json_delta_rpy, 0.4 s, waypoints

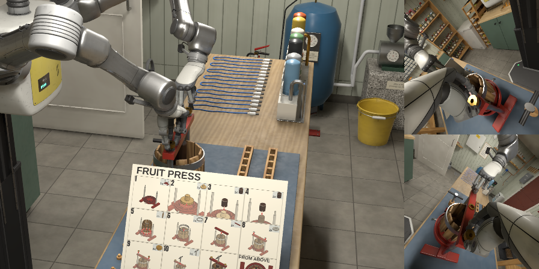R 537 -124 294, 0 0 -100, 20 98 0, 21, tips 16 32 134, 26 68 136, 7 70 135, -11 47 60. L 536 123 293, 13 1 -99, 36 93 6, 21, tips 15 -32 134, 26 -69 135, 6 -69 134, -11 -46 60. Base. Camera 898 -1660 1110, -15 88 -45, 98 18 2

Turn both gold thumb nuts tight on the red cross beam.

{"right": {"position": {"x": -0.4, "y": 2.0, "z": 0.0}, "rotation": {"roll": -0.2, "pitch": -0.1, "yaw": -9.7}, "grip": 0.05, "thumb": {"thumb_x": 0.0, "thumb_y": 14.4, "thumb_z": -4.5}, "index": {"index_x": -2.0, "index_y": -10.5, "index_z": -3.4}, "middle": {"middle_x": -0.7, "middle_y": -8.6, "middle_z": -3.4}, "ring": {"ring_x": 0.0, "ring_y": -0.7, "ring_z": 0.3}}, "left": {"position": {"x": 2.0, "y": 0.3, "z": -0.1}, "rotation": {"roll": 1.8, "pitch": 0.4, "yaw": -10.1}, "grip": 0.05, "thumb": {"thumb_x": 0.0, "thumb_y": -19.6, "thumb_z": -6.6}, "index": {"index_x": -1.3, "index_y": 7.5, "index_z": -2.0}, "middle": {"middle_x": -0.2, "middle_y": 7.9, "middle_z": -2.9}, "ring": {"ring_x": 0.0, "ring_y": 1.1, "ring_z": 1.1}}, "base": {"forward": 0.0, "left": 0.1, "turn_left": 0.0}}
